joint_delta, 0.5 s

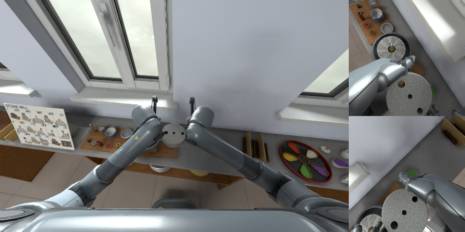R joints 18 33 -45 130 26 -94 151, 475 -27 270, 23 73 -64, 25 -68 -69, 8, tips 71 87 86, 29 108 119, 6 115 127, -18 110 120. L joints 12 24 -38 128 22 -99 141, 475 35 271, 21 -74 -64, -24 -67 70, 8, tips 71 -87 86, 29 -108 119, 6 -115 127, -18 -109 120. Torso joints 771. Base. Head 0 50. Camera 129 0 781, 64 0 -77, 0 -100 0

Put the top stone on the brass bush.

R489486501503505539505492t500500500i500499501m500466504r503465504 L490484499503511535505492t500500500i500500500m500535505r503536504 B500500530 E501500
